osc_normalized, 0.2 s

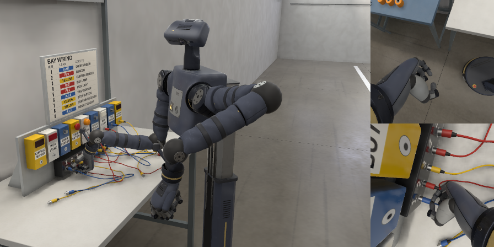R 542 -305 39, 81 16 -57, -41 -54 -73, 0, tips 17 37 106, 19 55 109, 7 45 63, -10 43 56, -22 42 51. L 308 492 209, -49 -22 -84, -84 -12 53, 10, tips 17 -29 107, 17 -65 108, 7 -43 74, -10 -40 66, -21 -39 59. Base. Camera 653 1450 803, -36 -89 -29, -93 37 2

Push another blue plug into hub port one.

[0.000, 0.000, 0.000, 0.000, 0.000, 0.000, 1.00, 0.000, 0.000, 0.000, 0.000, 0.000, 0.000, 0.000, 0.000, 0.000, 0.000, 0.000, 0.000, 0.000, 0.000, 0.000, 0.000, 0.000, 0.000, 0.000, 0.000, 0.000, 0.78, 0.000, 0.000, 0.000, 0.000, 0.000, 0.000, 0.000, 0.000, 0.000, 0.000, 0.000, 0.000, 0.000, 0.000, 0.000, 0.000, 0.000, 0.000]
